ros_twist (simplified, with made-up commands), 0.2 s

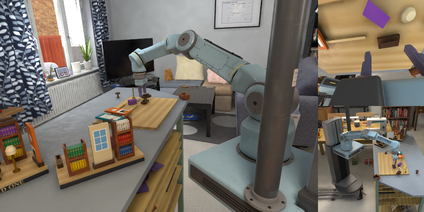R 744 73 81, -1 0 -100, 70 -71 -1, 69. Camera -281 599 393, 80 -50 -32, -54 -84 -4

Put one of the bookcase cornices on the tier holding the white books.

twist: {linear: {x: 0.044, y: -0.028, z: -0.072}, angular: {x: 0.00, y: -0.01, z: -0.06}}
gripper: {position: 0.069}
